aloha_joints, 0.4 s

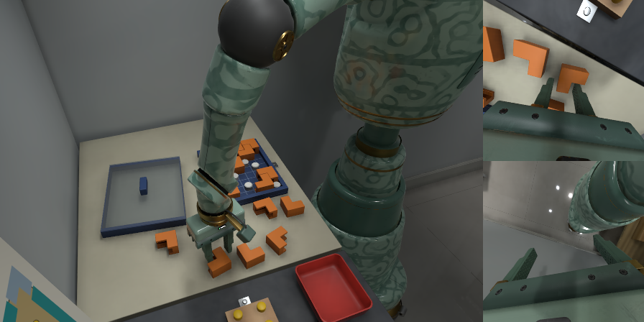R joints -2 60 -54 120 68 -86 80, 131 -282 784, -26 4 -96, 3 100 3, 110. L joints 22 88 -95 90 89 -17 -9, 124 575 779, 0 0 -100, 32 95 0, 37. Torso joints 424. Base. Camera -202 898 1410, 48 -60 -64, -78 -63 0
[0.392, 1.541, -1.651, 1.566, 1.551, -0.290, -0.155, 0.34, -0.028, 1.042, -0.950, 2.086, 1.185, -1.509, 1.401, 1.00, 0.424, 0.000, 0.000, 0.000]

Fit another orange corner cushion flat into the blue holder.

[0.390, 1.539, -1.652, 1.564, 1.544, -0.287, -0.150, 0.18, -0.028, 1.042, -0.950, 2.086, 1.185, -1.509, 1.401, 1.00, 0.424, 0.000, 0.000, 0.000]
